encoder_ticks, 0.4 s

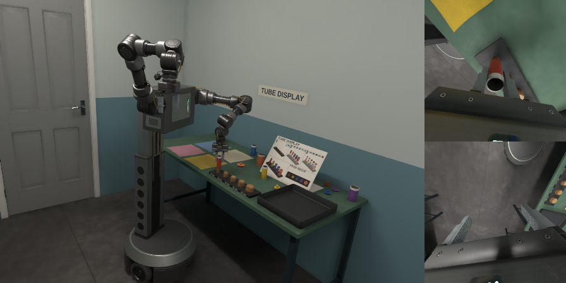R joints -6 147 8 96 -79 56 109, 385 -503 1371, 0 0 -100, 0 100 0, 110. L joints 90 18 -119 126 -66 -17 122, 365 152 912, 0 0 -100, 96 29 0, 31. Torso joints 824. Base. Camera 1148 -1592 1636, -42 86 -30, 89 46 7
1985,3717,2135,3140,1151,2680,3289,110,3069,2255,697,3486,1293,1856,3435,31,824,0,0,2048

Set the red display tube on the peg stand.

1985,3717,2135,3140,1151,2680,3288,110,3050,2254,691,3470,1298,1841,3421,26,824,0,0,2048
